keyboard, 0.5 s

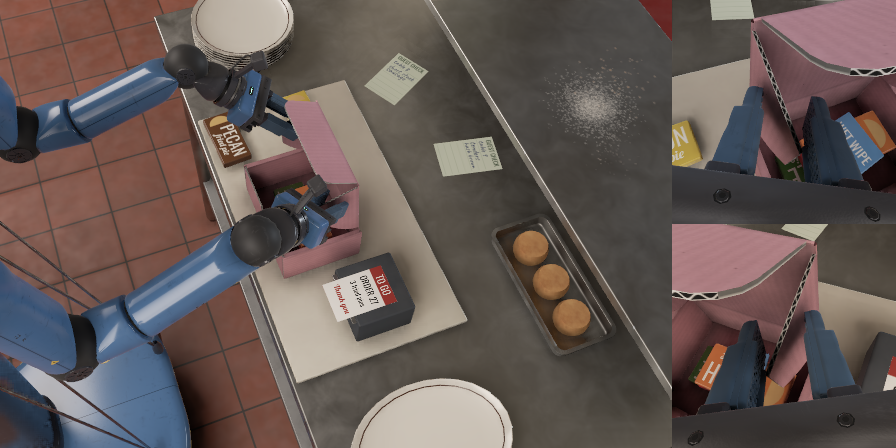R 36 1126 693, 52 56 65, 78 -1 -62, 31. L -33 1126 863, 82 56 -10, -13 2 -99, 32. Base. Camera 1327, 3 86 50, 100 -4 0

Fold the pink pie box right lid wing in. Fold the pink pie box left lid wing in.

R> a40 f29 s13 i4 l11 x2 L> a37 f29 s18 i4 l10 x3
